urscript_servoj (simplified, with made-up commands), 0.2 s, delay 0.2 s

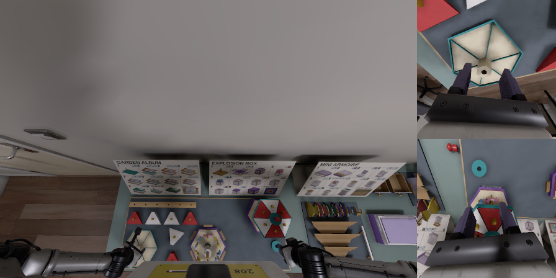R joints -2 74 -91 130 -4 -55 78, 22 -336 214, 0 0 -100, -25 97 0, 48. L joints 7 60 -108 102 -13 -43 -101, -18 358 87, 0 0 -100, -50 -87 0, 56. Torso joints 702. Base. Head 0 69. Camera 216 0 995, 36 0 -93, 0 -100 0
right: servoj([-0.0416, 1.2970, -1.5820, 2.2605, -0.0626, -0.9628, 1.3535])
right: rq_move(126)
left: servoj([0.1147, 1.0515, -1.8872, 1.7844, -0.2343, -0.7471, -1.7642])
left: rq_move(103)
set_torso([0.702])
set_base([0.000, 0.000, 0.0000])
set_head([0.0014, 1.1983])

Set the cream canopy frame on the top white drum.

left: servoj([0.1122, 1.0415, -1.8850, 1.7590, -0.2364, -0.7333, -1.7586])
set_base([0.000, 0.000, 0.0002])
